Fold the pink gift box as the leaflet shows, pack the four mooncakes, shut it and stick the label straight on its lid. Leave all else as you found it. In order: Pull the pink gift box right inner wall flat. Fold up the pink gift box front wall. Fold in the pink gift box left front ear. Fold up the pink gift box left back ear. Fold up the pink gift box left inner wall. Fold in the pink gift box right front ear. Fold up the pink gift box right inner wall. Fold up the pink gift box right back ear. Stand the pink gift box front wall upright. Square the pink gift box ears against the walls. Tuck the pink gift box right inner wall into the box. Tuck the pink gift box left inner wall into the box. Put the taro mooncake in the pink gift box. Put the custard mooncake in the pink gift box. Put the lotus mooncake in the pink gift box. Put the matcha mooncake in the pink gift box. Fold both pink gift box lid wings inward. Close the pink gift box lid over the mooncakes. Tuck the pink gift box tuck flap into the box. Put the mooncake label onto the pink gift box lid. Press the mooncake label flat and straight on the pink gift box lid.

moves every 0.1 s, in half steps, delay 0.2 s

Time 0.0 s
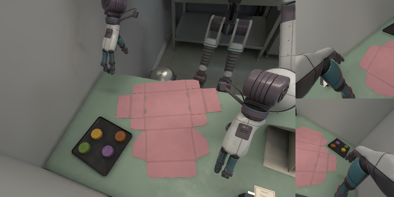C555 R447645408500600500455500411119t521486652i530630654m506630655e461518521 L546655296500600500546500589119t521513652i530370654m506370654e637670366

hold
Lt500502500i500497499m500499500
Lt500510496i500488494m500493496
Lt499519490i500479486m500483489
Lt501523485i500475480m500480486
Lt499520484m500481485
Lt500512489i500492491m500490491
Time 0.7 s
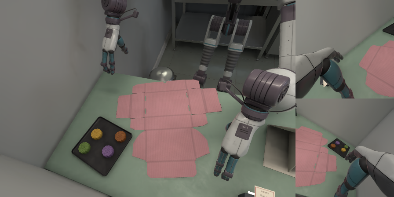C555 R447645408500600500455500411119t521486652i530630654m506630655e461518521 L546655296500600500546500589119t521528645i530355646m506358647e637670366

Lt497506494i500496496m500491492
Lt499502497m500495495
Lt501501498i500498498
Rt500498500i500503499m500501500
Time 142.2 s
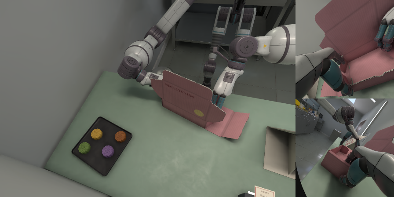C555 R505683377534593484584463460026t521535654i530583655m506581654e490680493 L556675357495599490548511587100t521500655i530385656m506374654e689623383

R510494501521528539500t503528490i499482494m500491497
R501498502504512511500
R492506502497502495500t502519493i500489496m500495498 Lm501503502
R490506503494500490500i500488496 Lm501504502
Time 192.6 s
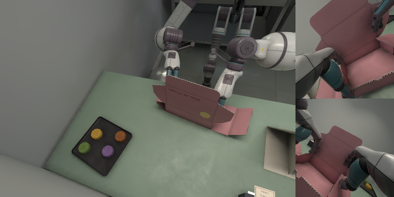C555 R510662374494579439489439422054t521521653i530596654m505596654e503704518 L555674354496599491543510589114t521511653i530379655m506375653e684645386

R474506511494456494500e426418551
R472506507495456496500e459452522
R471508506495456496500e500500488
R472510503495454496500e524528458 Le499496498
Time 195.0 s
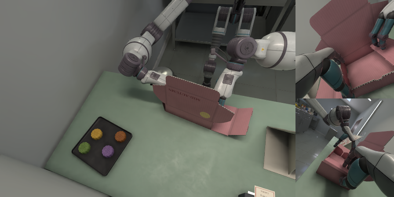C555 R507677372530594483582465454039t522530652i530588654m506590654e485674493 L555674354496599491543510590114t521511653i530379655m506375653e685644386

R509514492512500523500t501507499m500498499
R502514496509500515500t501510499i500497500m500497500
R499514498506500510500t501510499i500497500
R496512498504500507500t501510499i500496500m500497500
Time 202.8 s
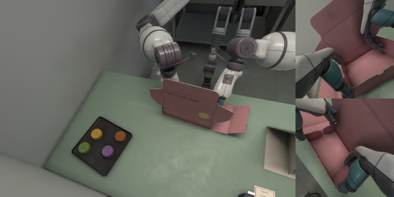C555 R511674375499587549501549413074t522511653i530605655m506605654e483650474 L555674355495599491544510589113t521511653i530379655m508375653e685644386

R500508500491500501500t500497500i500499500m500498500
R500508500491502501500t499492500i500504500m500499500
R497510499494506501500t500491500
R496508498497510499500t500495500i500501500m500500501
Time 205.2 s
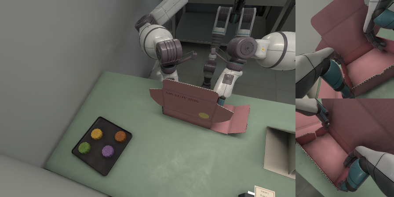C555 R510675375503591541486541410063t521515653i530599654m506599654e481653480 L555674355495599491544510589113t521511653i530379655m508374653e685644386

hold
R496512500498500501500t501502500m498502500
R496516500497498502500t501501500m499501500
R494522501497498502500t501502500
R494526501497498502500t501503500m499500500
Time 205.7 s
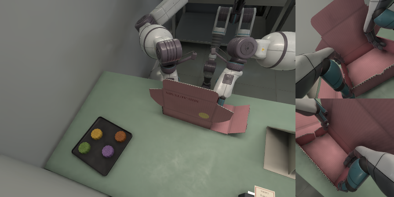C555 R510676375504592540486540410065t521515653i530600654m506600654e481653480 L555674355495599491544510589113t521511653i530379655m508374653e685644386

R495528503496498500500t500504500i500498500
R495532503494496501500t500508500i500496500m499498500
Rt500511500i500495500m500498500
Ri500496500m500498500
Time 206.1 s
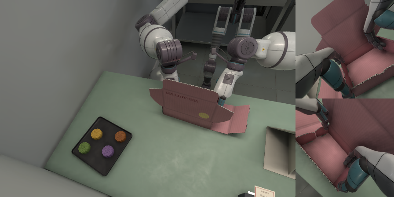C555 R510676375503592540487540409065t522513653i530599654m506599654e481653480 L555674355495599491544510589113t521510653i530379655m508375653e685644386

Rt500510500i500499500
Rt499508500i500501500m500499500
Rt499507500i500502500
Rt499506500i500502500m499500500
Rt499505500i500502500
R493534504i500502500
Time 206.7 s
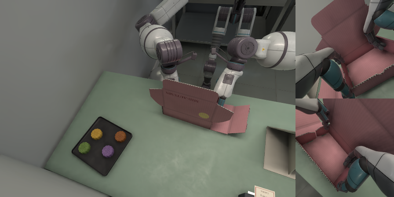C555 R510676375502592540488540409064t522513653i530596654m506599654e481653480 L555674355495599491544510589113t521510653i530379655m508374653e685644386

R494538506492502502500t499505500
R492540507m500501500
R492542507491502501500
R492542507t500507501i500499500
R492540507m499500500
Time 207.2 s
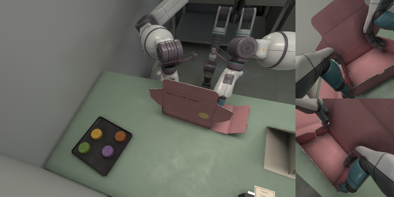C555 R510676375502592540487540409066t522513653i530598654m506599654e481653480 L555674355495599491544510589113t521510653i530379655m508374653e685644386

R494530506496498500500t500508501 Lt500501500i500494500m498498502
R496520505497498499500t500508500i500499500 Lt500499500i500496500m498506501
R497508502499498498500t500506500i500500501 Lt500501500i500496500m498499502
R497498499501498497500t500503500i500502500m500501500e497492502 Lm498499501
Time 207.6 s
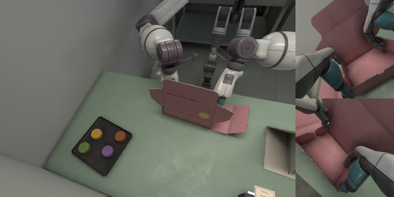C555 R510676375502591541487541410065t521513653i530597654m506599654e481653479 L555674355495599491544510589115t521510653i530377655m508374653e685644386

R501492497503496498500t499500500i500504500m500502500 Lm498497502
R506490494503492498500i500503500m500501500
R508492493503490498500t500497500i500503500m500501500 Lm498497502
R507494491504490500500t500498500 Lm498497501
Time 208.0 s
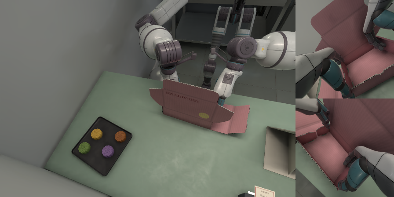C555 R510675375503590543489543411063t522517653i530599655m506601654e481651479 L555674355495599491544510589117t521511653i530373654m507375654e685644386

R505498492504494500500i500501500 Lm498496501
hold
hold
Lm499496501
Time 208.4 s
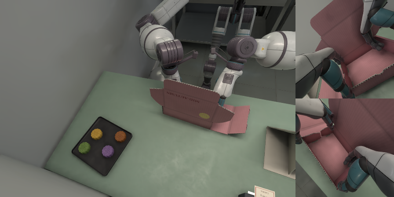C555 R512673375501589546495546411067t521514653i530602655m506602654e483650475 L555674355495599491544510589117t521511653i530373654m506374654e685643386

Lm500497501
hold
R498504497
hold
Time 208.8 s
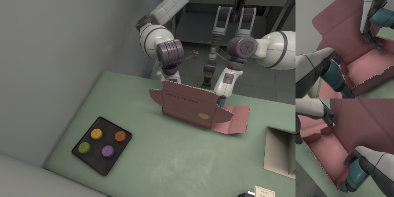C555 R512673375501589546495546411068t521514653i530602655m506602654e483650475 L555674355495599490543511589118t521511653i530373654m505372655e685643386

hold
R497504495 Lm501498500
hold
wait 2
R495504499500482496500
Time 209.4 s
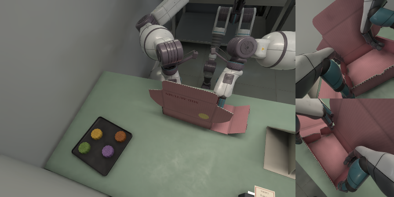C555 R512673374501589546495546411068t521514653i530602655m506602654e483650475 L555674355496599490543511590118t521511653i530373654m505372654e685643386

R488504500500464493500 Lm500498502
R484504500501458490500
R483502499501458490500
R484502496501458490500 Lm501499501
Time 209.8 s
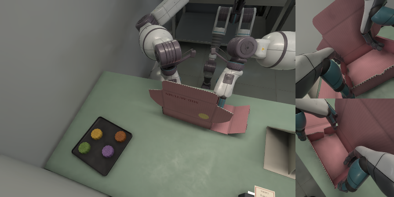C555 R511673375497589546507546412068t521514653i530602655m506602654e482650476 L555674355496599490543511590118t521511653i530373654m506372654e685643386

R484504496498458489500t500502500i500498500m500498500
R487510494493462488500t500506500i500495500m500495500
R489514493485468486500t500509500i500492500m500492500
R489516493479472485500t500511500i500490500m500490500
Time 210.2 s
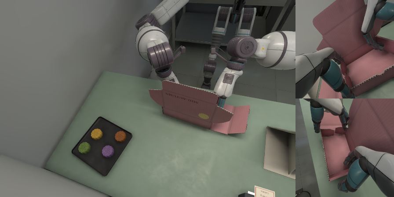C555 R508673375489589543537544418067t521514653i530602655m506602654e482649475 L556674355495599490543511590118t521511653i530373654m506372655e685643386

R489518493479472485500t500510500i500489500m500489500
R490518492479472485500t500509500i500494500m500495500
R490520492480472482500t500502500i500495500m500495500
R488518491480472482500t500502500i500496500m500496500
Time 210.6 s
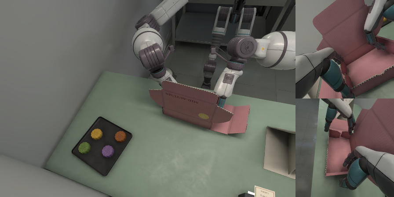C555 R506675373490595529559529424044t521526653i530590655m506590655e481653480 L555674355495599490543511590118t521511653i530373654m506372655e685643386

R488520491481472484500m500498500 L500518496t500501500i500499500
R488518491479472485500t501510498i500493498m500497499e498516515 L501508497t500504499i500496499m500495500
R490520492479472485500t500502500i500500499m500499500 L502492499t500504498i500496498m500493499
R488518491479472485500i500502500 L501464502m500493498
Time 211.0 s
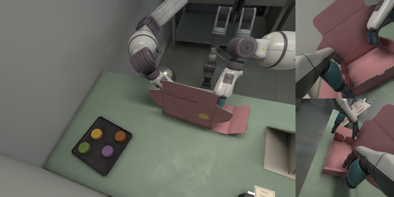C555 R504678371497599512576510435034t521530653i530584655m506585654e481657484 L555674355495599490543511590119t521512652i530372654m506372655e685643386

R491516493481474484500t500498501i500502501m500499500 L504440502504504500500t500499501i500502501m500502500
R495512496487484489500t500503500i500498501m500496500 L519442496502518511500t500495502i500504500m500509501
R500508500t500505500i500496500m500495500 L531458486500534523500t500491502i500506500m500512501e588502510
R504506500t500505500i500495500m500496500 L541468478500542531500t500490501i500509500m500512500
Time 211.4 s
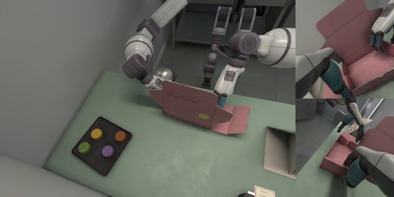C555 R502682369508600498587492452031t521533653i530584654m506584654e482661485 L556667355496600493544508589119t521515651i530373655m506366653e684641385

R504508500t500504500i500495500m500495500 L539468476500542531500t500491500i500509500m500511500
Rt500504500i500495500m500495500 L526482485501528521500t500491500i500510500m500510500
Rt500504500i500495500m500495500 L513494495500514512500t500490500i500510500m500510500
R492502507500496500500t500504500i500495500m500495500 L527506502495526515500t500489500i500510500m500510500
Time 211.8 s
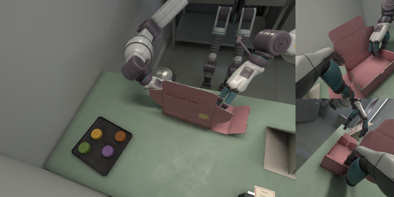C555 R503683369509599495588490454019t522538653i530578655m506578654e482662486 L562659352478597496564518575100t522503653i530384655m506382654e703642388

R489502513500492500500t500504500i500495500m500495500 L556512504487544522500t500489500i500510500m500511500
R493498516500492500500t499504500i500495500m499500500 L572514496485550525500t500489500i500510500m500511500e612508543
R497496514503492501500t499499500i500494500m500502500 L566514493487546524500t500489500i500511500m500511500e594494537
R492500514503494501500t501510497i500494498m500496499 L556514488488542523500t500490500i500511500m500511500
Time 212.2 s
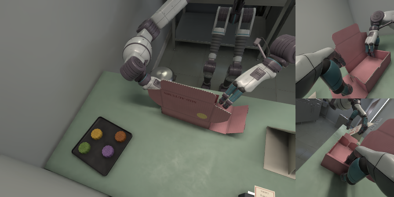C555 R501684370509599495589490457009t522543653i530572655m506572655e482662486 L567659352467594497576528559074t521490653i530397655m506395654e716645393

R488504512500494500500t502521492i500488494m501492497 L548518483486540520500t500491500i500511500m500511500e542532531
R491504512500494500500t503530488i499483492m501489496 L546520475485538518500t500491500i500511500m500510500e517564532
R494500510502494499500t503527489 L547524474487538517500t500491500i500510500m500510500e493590532
R499504505i499482492 L553526471485542518500t500490500i500506500m500511500e468608533
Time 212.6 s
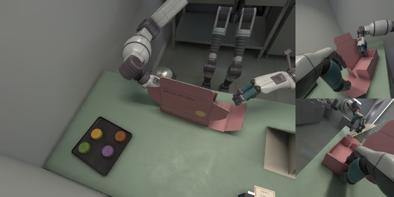C555 R500684373509600496591490461005t522545653i530570655m506570654e481662487 L579661350452588500584546529046t521477653i530411655m506410655e731647400

R498512501 L554530465482546520500t500490500i500506500m500505500e445612528
R500512500m500492496 L542524473485538518500t500490500i500505500m500505500e446582518
L518516487t500497499i500505499m500502499e467538508
L502504496t501489497i500510497m500507498
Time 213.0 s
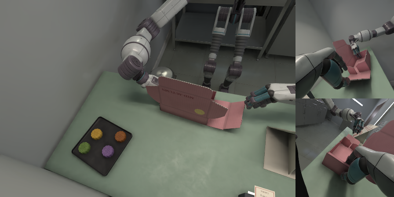C555 R499684374509599497592490463003t522546652i528570654m506569654e481662488 L589665344441581505581559498023t522465653i530421655m506422655e726667406

Lt500499500i501500500m500501500
Lt500497500i500501500
Lt500491497i500505498m500502499
Lt500502500i500498500m500499500
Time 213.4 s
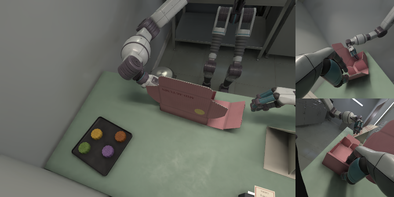C555 R499685374510599497592490463003t521546652i528570654m506569654e481662488 L592667342439579508578562490008t522456652i530429653m506427653e722672407

L501498502t499505502
Li500494502
L501500502
hold
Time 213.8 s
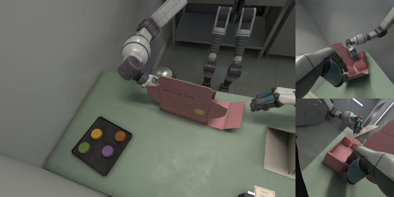C555 R499685374510599497592490463003t522546652i528570654m506569654e481662488 L592667342439579508578562490010t522457652i530427653m506425654e722671407

hold
L456494508501484490500
L410488517501466478500
L389486524501460474500
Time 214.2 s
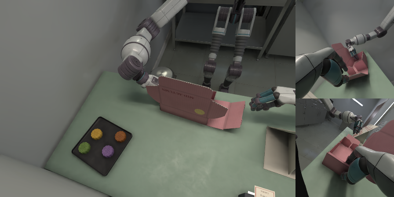C555 R499685374510599497592490463003t522546652i528570654m506569654e481662488 L592667343439579508578562490015t521460654i530425655m506425654e723671407

L395494523500460477500
L410524517500466484500
L424554513499472487500
L434576518499480491500
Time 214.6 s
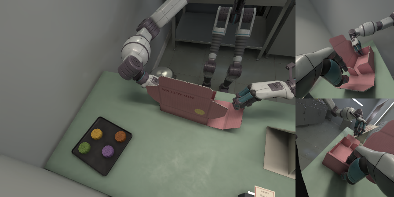C555 R499685374510599497592490463003t522546652i528570654m506570654e481662488 L576666346451587497587549509015t521460654i530425655m506425654e718663401

L435572527499488494500
L436550534498494497500e453526500
L432520534e450516495
L428502524e441510491
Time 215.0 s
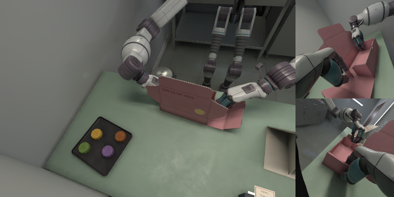C555 R499685374509600497592490463003t522546652i528570654m506569654e481662488 L559679350460591490588541525014t521460654i530426654m506425654e708667399

L427500506e434506491
L429500482m500500501e430498488
L437502468e435492488
L462504476
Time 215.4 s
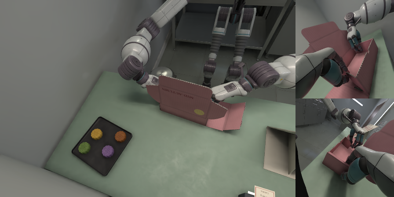C555 R499685374509600497592490463003t522546652i528570654m506569654e481662488 L545681355461591489588540526014t521460654i530425654m506425654e696669398

L489496493
R500508500 L513470513m499499500
L529440525m499499500
L545422524
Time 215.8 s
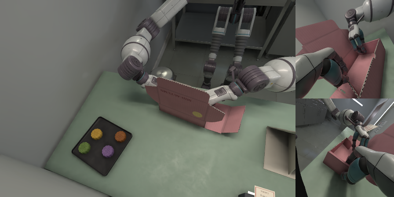C555 R499685374510599497592490463003t522546652i528571654m506569653e481662488 L537681351461592489588540526014t521460654i530425654m506426655e687668396

L558426515
L576448487500512504500
L596474461501522509500m501500500
Rt502525490i501480492 L606488444500528512500
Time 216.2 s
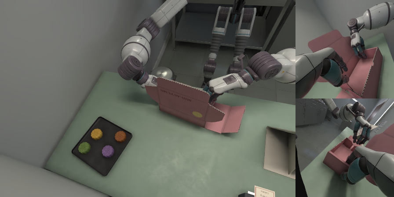C555 R499685374510599497592490463003t522546652i528571654m506569653e481662488 L543669355461591488588541526014t521460654i530425654m505425655e695664395

L608494443501530513500
L604504440502534515500
L601516439501540518500
L600526438502544520500
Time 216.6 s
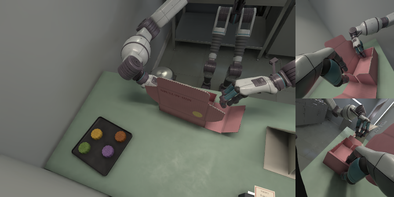C555 R499685374510599497592490463003t522546652i530571654m506569653e481662488 L565662347453588494587548509014t521460654i530425654m506425655e711662397

L592530440503542521500
L558522461504528514500
L521510485
hold
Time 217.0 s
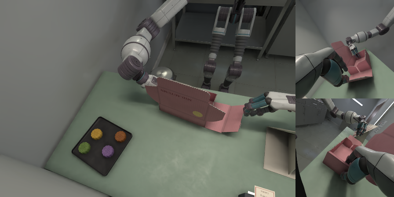C555 R499685374509600497592490463003t523546652i530571654m506569653e481662488 L586666335441580510579560486014t521460654i530425654m506425655e711668401

hold
R500504500 L502502508500498500500e516498504
R500502500500498500500 L506502518500496500500
R500500500500490500500 L509502523500494500500
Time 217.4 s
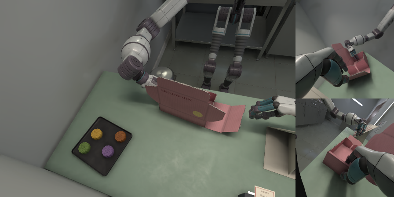C555 R499685374510599497592490463003t523546652i530571654m506569653e481662488 L588667334440579514577562482014t521460654i530425654m506425655e709668400

R499500498500482500500 L510500524500494500500
R498502497500478500500 L509500523500494500500
R498502497500478500500 L509500523500494500500
R500500496500478500500 L507500524500494500500
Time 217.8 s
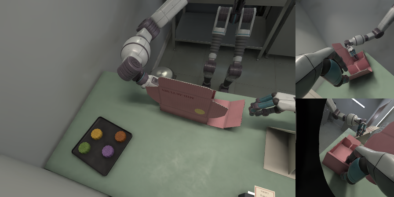C555 R499684374510599497595490469003t522546652i530570654m506569654e482661486 L590667338440579512578561485014t521460654i530425654m506425655e715669403

R501502497502480499500 L508500525500494500500
R500506500503488501500 L510502524501494502500
R500508500 L509500523501494502500
R500512500 L505500513
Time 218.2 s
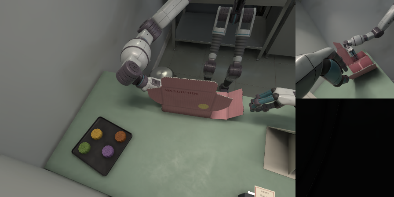C555 R499684374510599498598489482003t522546652i530570654m506569654e484659480 L591667342440579509578561488014t521460654i530425654m506425655e722670406

R500516500500500500500
hold
R500516500
hold
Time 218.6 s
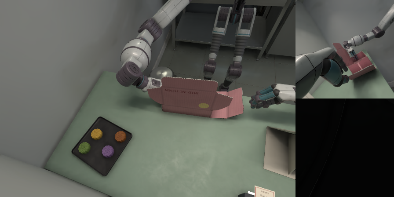C555 R499685374510599499598490485003t522546652i530570654m506569654e484659479 L593667346439579507578562491014t521460654i530425654m506425655e725671409

hold
L502524511499496503500e516512516
Rt500525490 L503550521501492506500e529528534
L506566529502490508500
L504562526501490509500
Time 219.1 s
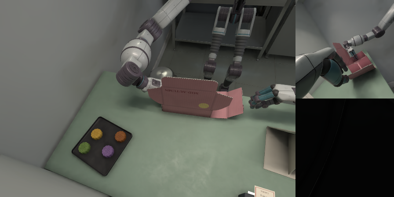C555 R499685374510599499598490485003t522546652i530570654m506569654e484659479 L593668346438578506578562491014t521460654i530425654m506425655e726672410

L488556523500492507500
L473546521500494504500
L460528515499498503500
L453512512499502503500
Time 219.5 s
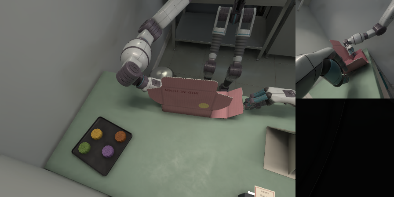C555 R499685374510599499598490485003t522546652i530570654m506569653e484659479 L592681352433574502574567497014t521460654i530425654m506425655e731680418

L448492510501504506500e466508486
L450472506501506509500t500501500i500499500m500498500
L457470507501506509500t500504500i500495500m499494500
L460476507500506507500t500508500i500492500m499491500
